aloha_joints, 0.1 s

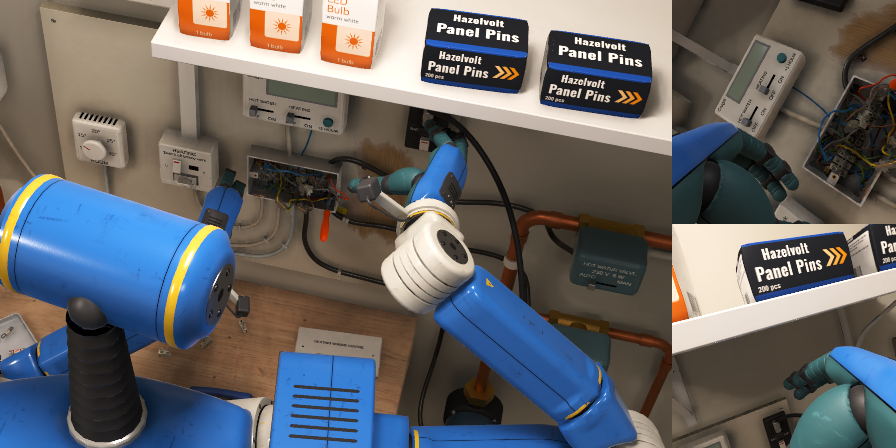R joints 1 89 67 144 81 -86 115, 378 -280 646, 73 51 -45, 65 -72 24, 96, tips 15 -12 123, 21 106 124, 4 106 125. L joints 35 12 -48 113 -39 -71 42, 601 -46 323, 81 10 -58, -58 28 -76, 30, tips 15 -24 125, 23 -69 126, 6 -69 125. Torso joints 752. Camera -590 -215 1515, 70 0 -71, 6 -100 6
[0.609, 0.217, -0.837, 1.971, -0.676, -1.243, 0.729, 0.31, 0.015, -0.024, 0.125, 0.023, -0.069, 0.126, 0.006, -0.069, 0.125, 0.024, 1.550, 1.168, 2.510, 1.411, -1.504, 2.011, 1.00, 0.015, -0.012, 0.123, 0.021, 0.106, 0.124, 0.004, 0.106, 0.125, 0.752]

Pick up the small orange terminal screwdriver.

[0.616, 0.244, -0.823, 2.001, -0.578, -1.206, 0.693, 0.31, 0.015, -0.024, 0.125, 0.023, -0.069, 0.126, 0.006, -0.069, 0.126, 0.024, 1.551, 1.168, 2.510, 1.411, -1.504, 2.012, 1.00, 0.015, -0.012, 0.123, 0.021, 0.106, 0.124, 0.004, 0.106, 0.125, 0.752]
